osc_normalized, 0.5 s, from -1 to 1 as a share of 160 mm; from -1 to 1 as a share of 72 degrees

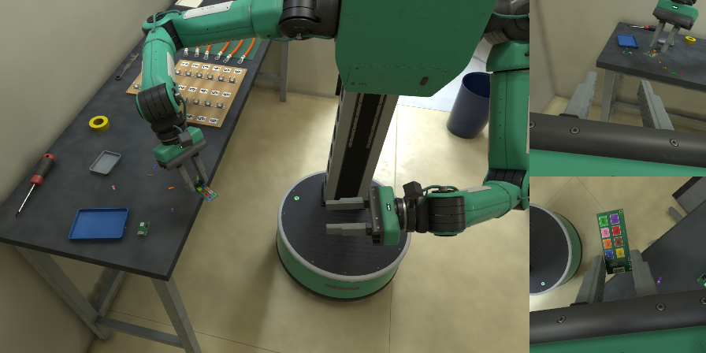R 423 -467 959, 25 34 -91, 78 -63 -2, 29. L 547 -156 1038, 2 -98 -18, -100 -1 -4, 48. Camera 1005 -245 1679, -65 -7 -76, -10 99 0

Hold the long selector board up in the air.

[0.314, 0.322, 0.096, -0.005, 0.002, 0.291, 0.56, -0.148, -0.541, -0.335, -0.109, 0.033, -0.138, 0.13]
